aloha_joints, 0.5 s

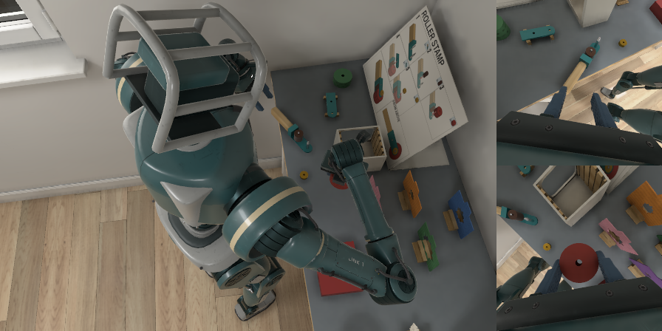R joints 39 47 -56 132 -128 97 41, 349 -153 163, 19 10 -98, 48 -88 1, 62. L joints -5 51 -13 118 -109 68 -45, 363 218 97, 20 -54 -82, -94 -34 0, 46. Torso joints 486. Base. Camera -109 -446 1270, 22 39 -89, 79 -60 -7
[-0.086, 0.883, -0.226, 2.060, -1.901, 1.179, -0.780, 0.42, 0.686, 0.814, -0.981, 2.311, -2.228, 1.695, 0.717, 0.56, 0.486, 0.000, 0.000, 0.000]

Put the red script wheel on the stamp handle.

[-0.087, 0.883, -0.225, 2.060, -1.900, 1.179, -0.781, 0.42, 0.731, 0.465, -1.175, 2.059, -2.438, 1.611, 0.637, 0.47, 0.486, 0.000, 0.000, 0.000]
